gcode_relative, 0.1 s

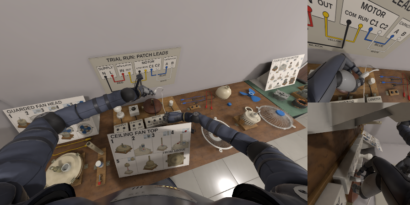R 548 -95 71, 68 42 -60, -43 89 14, 14, tips 15 27 124, 15 68 125, 7 44 70, -10 41 62, -22 40 56. L 614 7 256, 21 -79 -57, -89 -39 22, 0, tips 15 -37 124, 16 -59 127, 7 -45 63, -10 -43 55, -22 -42 51. Base. Head 0 50. Camera 127 0 735, 64 0 -77, 0 -100 0

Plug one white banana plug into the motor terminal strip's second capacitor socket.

T1 G91 G1 X-6.1 Y-6.0 Z1.9 A0.0 B0.5 C0.0 S14.6
T1 M100 (middle) 0.0 -1.2 0.2
T1 M100 (little) 0.4 -0.7 1.5
